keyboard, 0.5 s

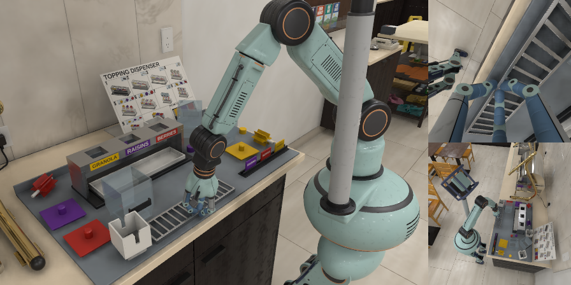R -39 674 797, -11 99 11, -72 -16 68, 4, tips 0 -12 145, 8 4 144, -8 5 145. Base. Camera 698, 1 49 87, 100 -1 0

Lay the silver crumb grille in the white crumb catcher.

> d12 r79 s3 z24
